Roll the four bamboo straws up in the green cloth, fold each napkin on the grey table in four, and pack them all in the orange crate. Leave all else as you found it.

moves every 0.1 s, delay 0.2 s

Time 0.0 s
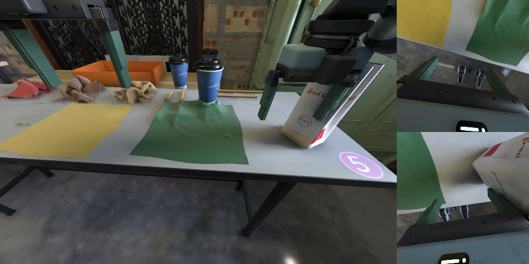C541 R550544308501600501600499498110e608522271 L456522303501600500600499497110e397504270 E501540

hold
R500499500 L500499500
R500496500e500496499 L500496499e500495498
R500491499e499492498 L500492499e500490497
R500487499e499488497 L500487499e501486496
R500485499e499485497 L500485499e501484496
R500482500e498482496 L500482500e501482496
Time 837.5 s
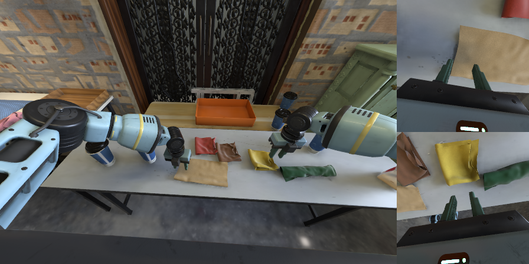C546 R587629333500600500600500497030e626552270 L480651335504600500599496484047e421554305 E503545

L500500500500500500500
L500501500
L500508501
L500514502
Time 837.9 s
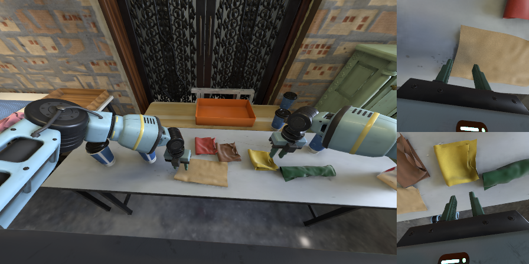C546 R588629333500600500600500495030e626552270 L480652335504600500599496485047e421554305 E503545

L500517503
L500516503
L500510502
hold
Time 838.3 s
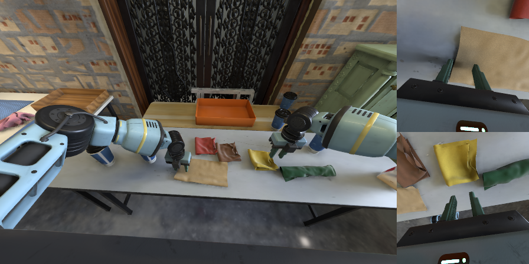C546 R588629333500600500600500495030e626552270 L479658336504600500599496485047e422558305 E503545

hold
hold
L501503500500500499496
L502503500500500499491
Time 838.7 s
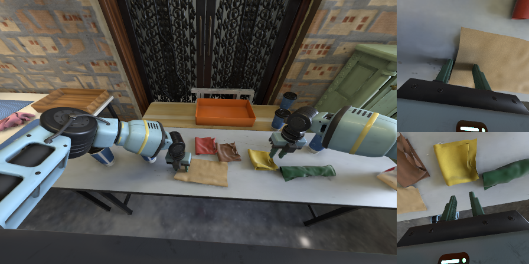C546 R588629333500600500600500495030e626553270 L480659336503600500599497485047e423559305 E503545

L504503500
L506503499500500499493
L506503499
L504503499500500499495
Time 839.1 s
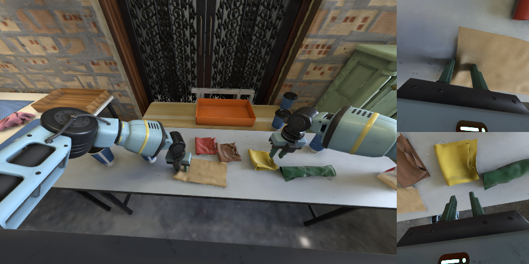C546 R588629333500600500600500495030e626553270 L480659337503600500599497485038e424559305 E503545

L504503498
L503503498500500499496
L504503498
L504503499500501500495
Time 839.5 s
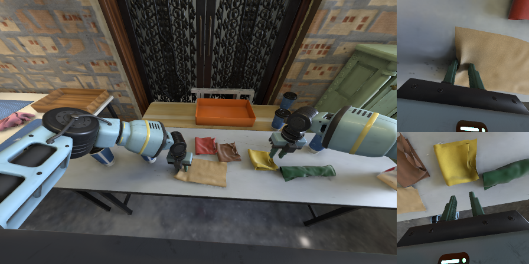C546 R588629333500600500600500495030e626553270 L481659336504600500599496486023e424560305 E503545

L505503498
L503503498499500500495
L502503499
L502503499500500500496
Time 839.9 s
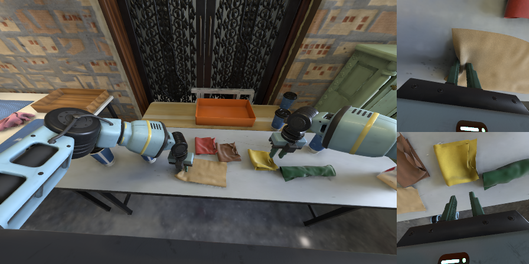C546 R588629333500600500600500495030e626552270 L483659336504600500599496485013e425560305 E503545

L502503499
L503503499500500500497
L503503499
hold
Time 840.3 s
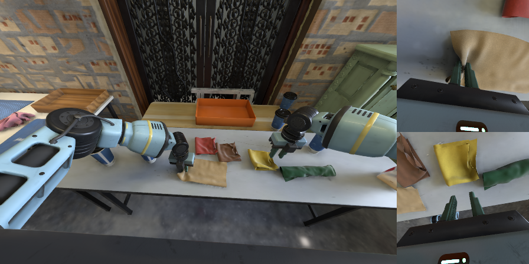C546 R588629333500600500600500495030e626552270 L484659336505600500599496485010e426560305 E503545

L502503499e505499501
L503503499
hold
hold
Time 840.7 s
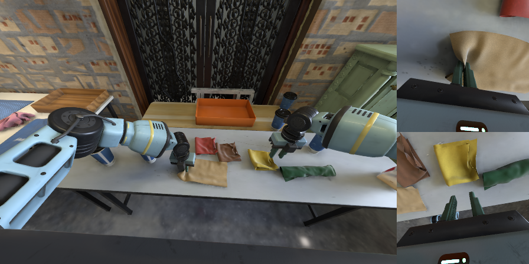C546 R588629333500600500600500495030e626552270 L485659336505600500599495485005e427560305 E503545

hold
L501493498
L503482498
L505475500500500500495
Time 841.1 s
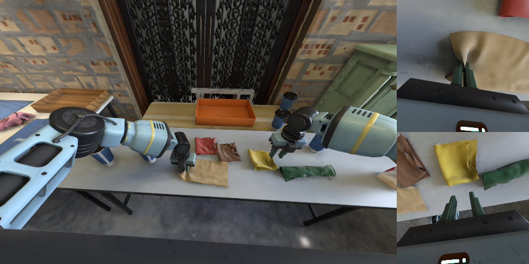C546 R588629333500600500600500495030e626552270 L485659336505600500599495485004e428560305 E503545

L505477500
L502486499
hold
hold
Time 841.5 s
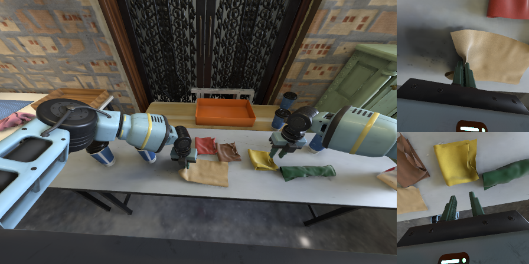C546 R588629333500600500600500495030e626552270 L487649335505600500599495485002e426554306 E503545

hold
hold
hold
hold
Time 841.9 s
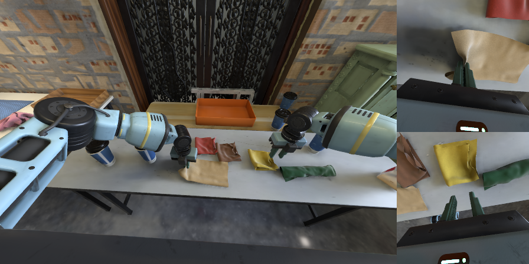C546 R588629333500600500600500495030e626552269 L487649335505600500599495485002e426553306 E503545

hold
L513484499500500502500
L526469497500500503500e521479503
L534468496501500504500
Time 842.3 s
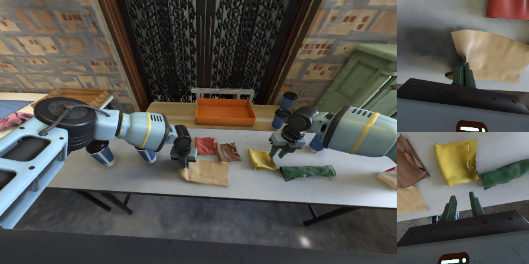C546 R588629333500600500600500495030e626552270 L487649335505600500599495485002e426554306 E503545

L537478495501500505500
L539488495501500506500
L540496496501500506500
L539505495501500505500e547509494
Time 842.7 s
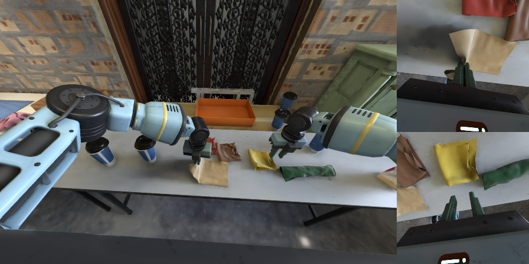C546 R588629333500600500600500495030e626552270 L502636333498600501599502485002e437547307 E503545

L537512495501500505500e546513491
L532518496501500504500e542519489
L527522497501500504500e536527487
L521523499502500504500e530530486
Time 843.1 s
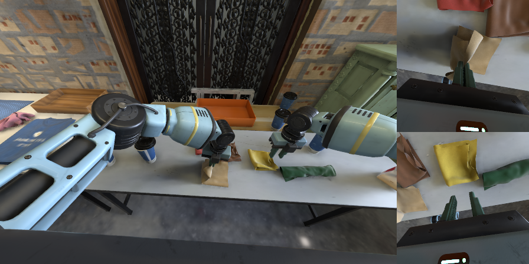C546 R588629333500600500600500495030e626552269 L519639330490599501598510485002e457550304 E503545

L515523498501501504500e524530486
L508514499e513518491
hold
hold
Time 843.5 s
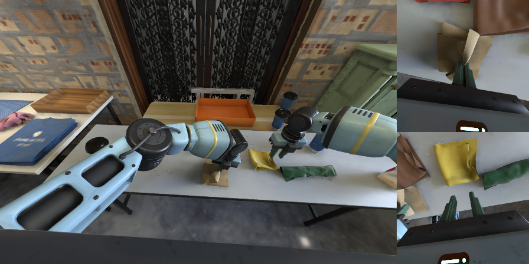C546 R588629333500600500600500495030e626552269 L526648329484599502598516485002e471563298 E503545

hold
L500500500
hold
hold
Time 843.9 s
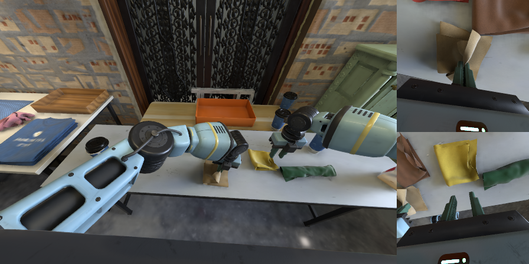C546 R588629333500600500600500495030e626552269 L527649329484599503598516485002e472564297 E503545

hold
L502507500500500498500
L504514499500500497500
L505517499500499496500
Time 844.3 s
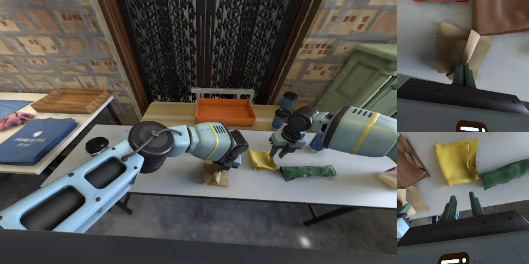C546 R588629333500600500600500495030e626552269 L527649329485599503598516485002e472564297 E503545

L506515498499500495514
L505509499499500493507
L504503499499500492507
L504499499499500491500
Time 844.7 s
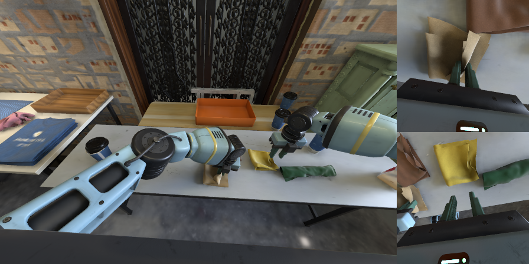C546 R588629333500600500600500495030e626552269 L529656329491600501598509485016e472569296 E503545

L505499499499500491514
L505499500499500490500
L505500499498500490500
L506499499498500488500
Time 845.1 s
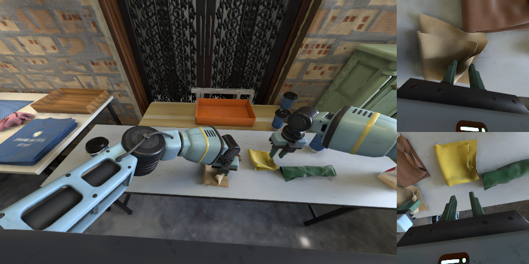C546 R588629333500600500600500495030e626552269 L531656329504600500599496485028e466569298 E503545

L507498498497500485500
L507497498497500484500e476504504
L508497498498500485500
L510497499499500490500
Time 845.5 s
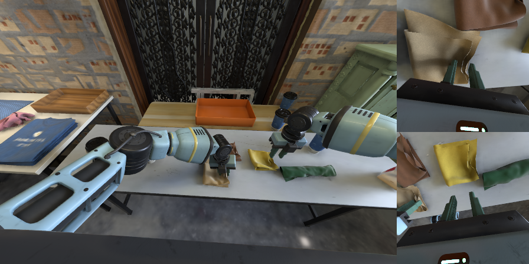C546 R588629333500600500600500495030e626552269 L534655328524597497596476486028e457571301 E503545

L511499498
L513499498
L513500498
L512500498
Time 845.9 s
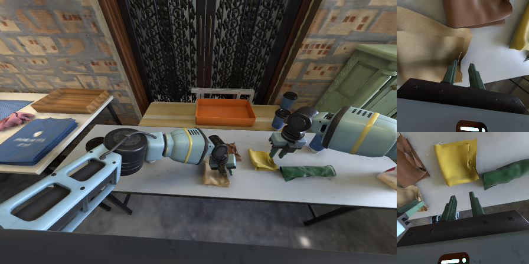C546 R588629333500600500600500495030e626552270 L538654328535594496593465486028e453573301 E503545

L511499499
L507500499
hold
hold
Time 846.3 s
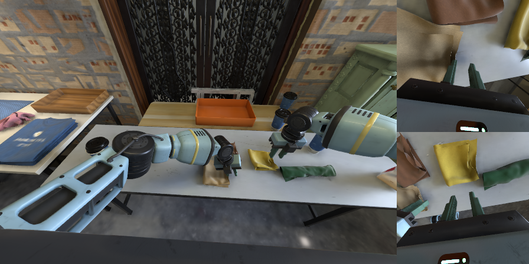C546 R588629333500600500600500495030e626552270 L543654327535594495593465486028e459574299 E503545

hold
L503484500
L507469500500500501506
L505464501501500507500e510471505
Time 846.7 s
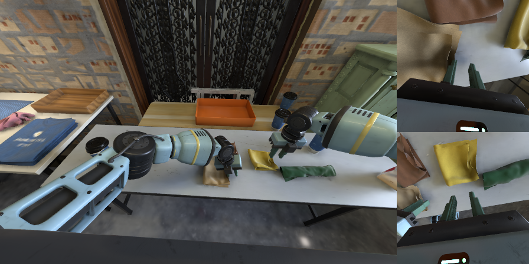C546 R588629333500600500600500495030e626552270 L543654327535594495593465486028e459574299 E503545

L500467500502500513506e518468502
L497467501502500516500e522469499
L497469501502500515500
L498481500501500510500
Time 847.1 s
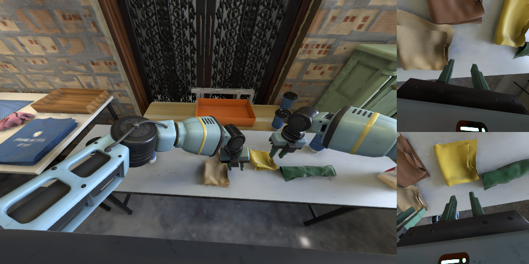C546 R588629333500600500600500495030e626552269 L545640327526597497596474486040e463563301 E503545

L499493500
hold
hold
R494497507500499499504 L484496502500500501500
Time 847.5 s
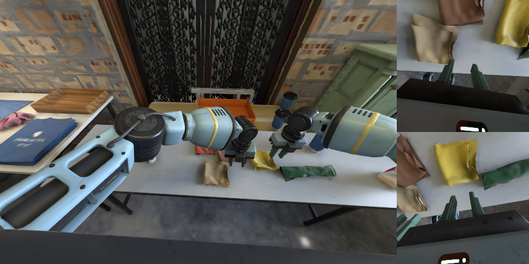C546 R588629333500600500600500495030e626552269 L544632327511599499598489485040e469556300 E503545

R487494515500499499508 L467491504500499502500
R483493519 L458489506501499502500
R484493518500500498504e482495517 L458490504500499502500e463484510
R485493518 L460490503500499502500e465484507
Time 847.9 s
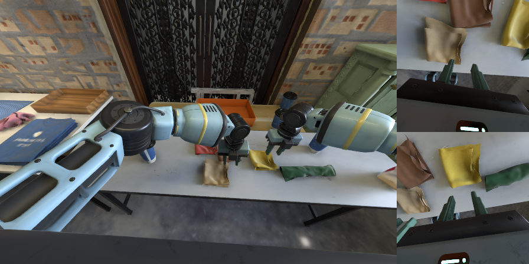C546 R584627337501600500600499496038e623552272 L535629328509600499599491486040e462554302 E503545

R486493518500499499504 L461490504500499502500e466486505
R485495517500499499500 L460491504499499503500e467488503
R486494516500499498500 L462491504499499503500e469489502
R491495510 L477494502500499502500
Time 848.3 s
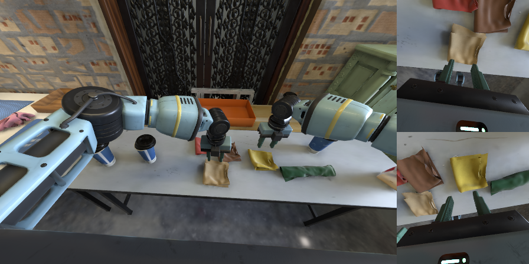C546 R579625344503600500600497497046e615551280 L520626330507600500599493487040e446547306 E503545

R497499503 L492498500
hold
hold
hold
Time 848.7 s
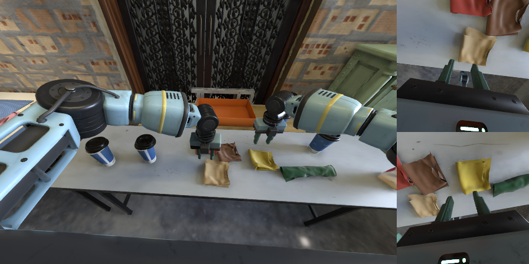C546 R575623348505600500600495498046e611550284 L509623330504600500599496488040e438544306 E503545

hold
R500504500e501508500 L500504500e498510501
R500513499499500500500e503526499 L501512499499500500500e493531503
R500523498498500500500e506544500 L500521499e490550506
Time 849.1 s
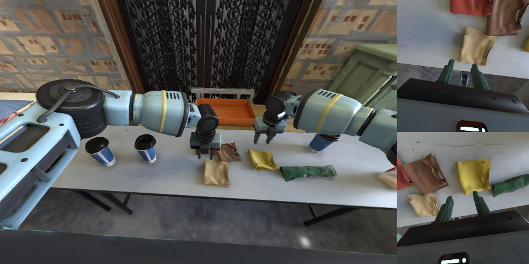C546 R575623348504600500600496498046e611550284 L509623331504600500599496488040e438544306 E503545

R501527498e507552500 L500526500499500500500e490558506
R501527499e505552499 L501527500e492559504
R500522501e503544499 L501522501e495550502
R500520500e502538500 L500519500501500500500e497542502
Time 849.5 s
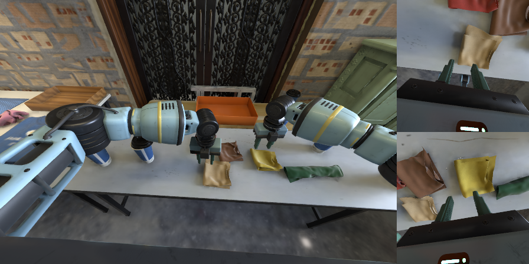C546 R574625343504600498600496498046e612560279 L509625326504600498599496488040e434556304 E503545

R500518500e501535500 L500518501e497538501
R500517500e501533500 L500517500e499537501
R500517501e499535500 L500517501501500500500e500539500
R500517501e498537500 L500517501e501542498
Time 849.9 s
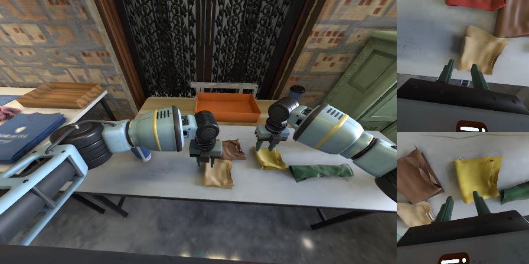C546 R574623339504600499600496498046e613566274 L509623321504600499599496488040e432564300 E503545

R500513501501500500500e498535500 L500513501501500500500e502540498
Re497527500 L501505502e504531497
Le504517497
hold
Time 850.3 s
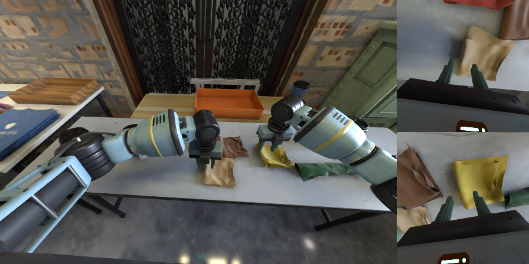C546 R574620336504600500600496497046e612571271 L508619318504600500599496488040e432571296 E503545

hold
R500502500
hold
R500506500 L501506499
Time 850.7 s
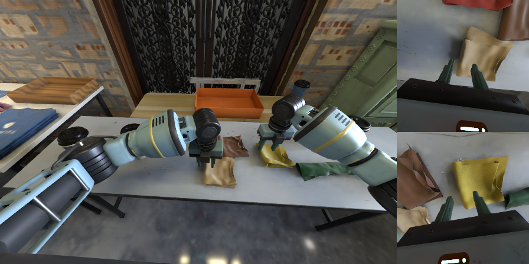C546 R574619336504600500600496497046e612574271 L509619318504600500599496488040e433575295 E503545

R500514500 L502513499500500499500
R500519500500500499500 L502517500500501499500
R500519500 L502518500
R500519499500500499500 L502518499500501499500
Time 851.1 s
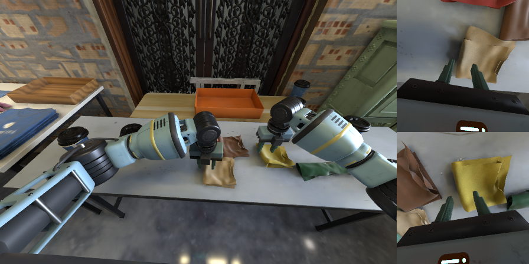C546 R574623336504600500600496497046e611575270 L509622318505600500599495488040e433577295 E503545

R500519500 L502517499
R500514500 L501512500
hold
hold
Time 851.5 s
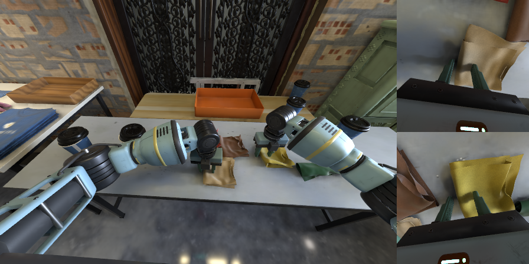C546 R574630336506600500600494497046e610578270 L510629318506600500599494487040e433580293 E503545

hold
R500503500 L500503500
R500504500
L500504500
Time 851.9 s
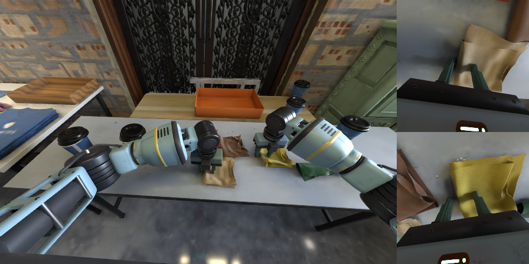C546 R574631336505600500600495498046e610579270 L510630318506600500599494487040e434581293 E503545

hold
L500504500500500499500
hold
hold
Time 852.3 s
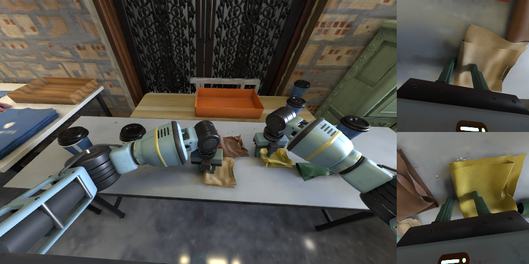C546 R574631336505600500600495498046e610579270 L510630318506600500599495487040e434581293 E503545

R501504500499500499495 L501504500500500500497
R503504500499500499490 L503504500500500500490
R505504500 L505504500500500499494
R507504500500501499494 L506503499500500499496
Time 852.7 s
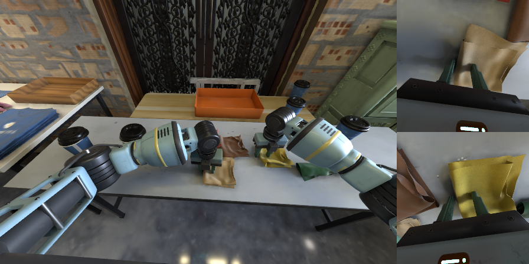C546 R574631336505600500600495498037e610579270 L510630318505600500599495487032e434581293 E503545

R507504500 L506503499
R506504499500500499493 L504503500499500499494
R506504499 L504503500
R504504500499500500495 L503503500500500500496
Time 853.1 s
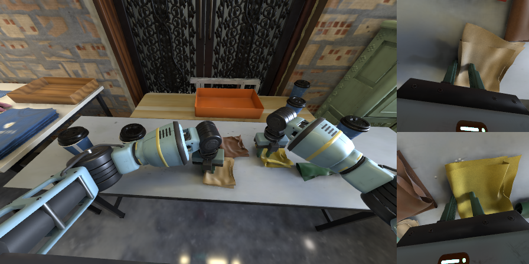C546 R575631336506600500600494497025e611579270 L512630318506600500599494487022e435581293 E503545

R504504500 L504503499
R504504500499501500494 L503503500500500500494
R505504499 L503503500
R504505499500500500495 L502503500500500500496
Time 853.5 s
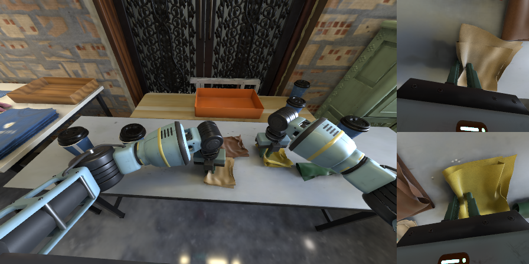C546 R576631336506600500600494497015e611579269 L513630318506600500599494487013e436581293 E503545

R504505499 L502503500
R505505499499500500496 L503504500500500500497
R505505500 L503504500
R505506500 L503503500
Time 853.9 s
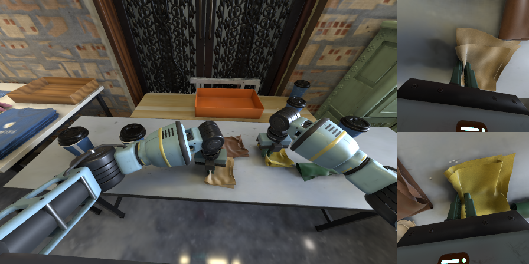C546 R577631336506600501600494497011e612579269 L514630318507600500599493487008e437581293 E503545

R504506499 L503503500
R504506499 L503504500
R504506499
hold
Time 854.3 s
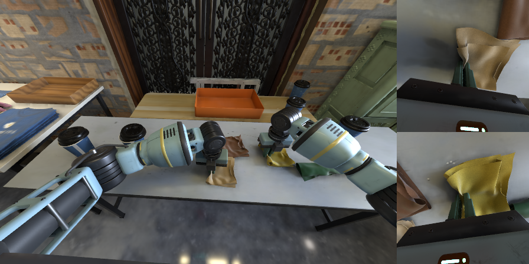C546 R579630336506600500600494497008e612578268 L515630318507600500599493487004e438581293 E503545

L501503500
hold
R502504499 L501501500
R504492499 L503491500
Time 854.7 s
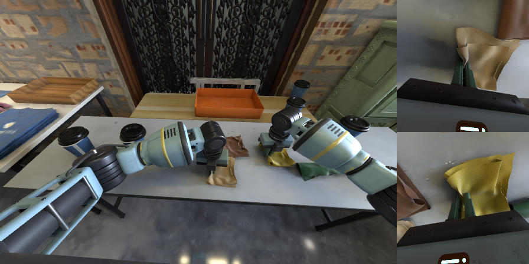C546 R579630336506600500600494497008e613578268 L515630318507600500599493487004e438581293 E503545

R506479499 L505478500
R506469500500500500495 L506469500e506483507
R505470499 L505470499
R503481500 L503482499
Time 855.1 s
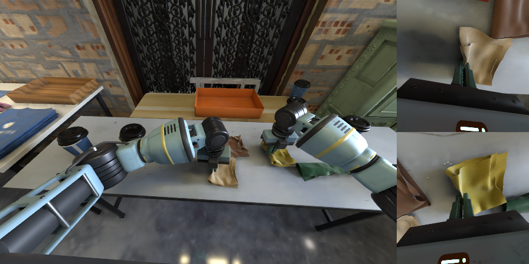C546 R581625336506600500600494497005e613577268 L516623317507600500599493487003e439579294 E503545

R501494500
hold
hold
hold
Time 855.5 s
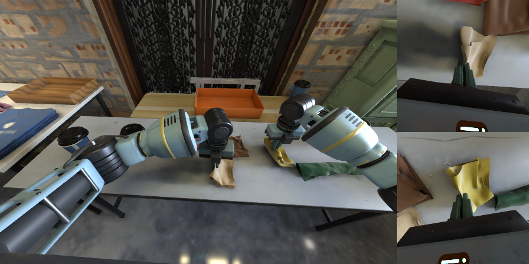C546 R582618336506600500600494497003e615573268 L518617317507600500599494487003e440575296 E503545

hold
R503490500500500502500 L504490500500500502500
R506480500500500503500 L508481499500500504500
R508476499500500504500 L509476499500500504500
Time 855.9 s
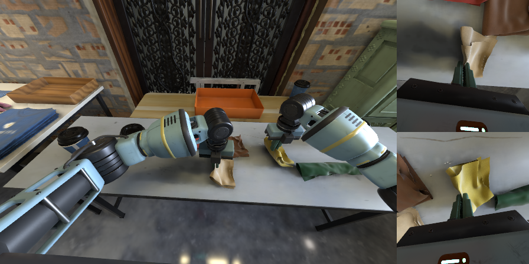C546 R582618336506600500600494497003e615573268 L518617317507600500599493487003e441575296 E503545

R506477498500500504500 L507476499500500504500e513477505
R500470498e507480501 L501471500e504466508
R494462499e506470505 L495464500e495462509
R491458498e503467507 L491461500e492464507
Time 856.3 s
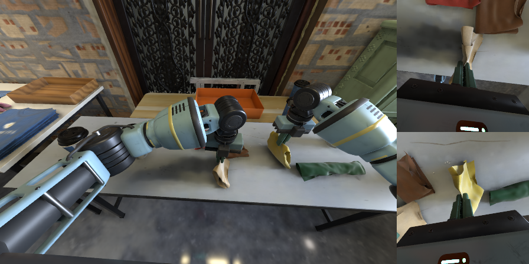C546 R585607335500600500600500497003e617570268 L521606316500600500599500487003e447568297 E503545

R490461498e501469506 L492463500e493465505
R495476499e501480503 L495477500e495477502
R499492499
R500500500 L500500500
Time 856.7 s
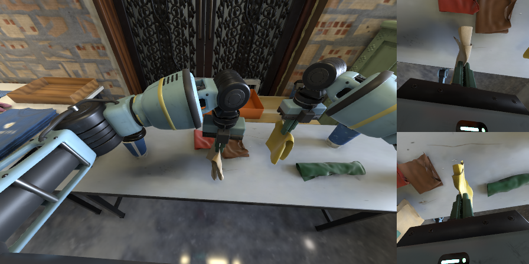C546 R581591335501600500600499497003e619557270 L518590317501600501599500487003e444552300 E503545

hold
hold
hold
hold
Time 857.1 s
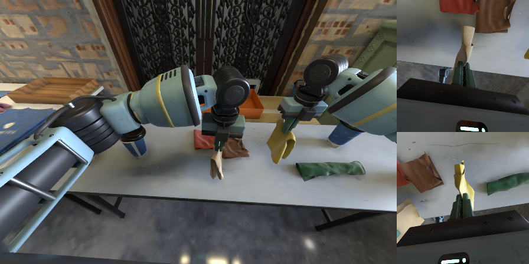C546 R581590334500600500600499497003e619555270 L518590316501600500599500487003e443550301 E503545

L501500500
hold
hold
hold
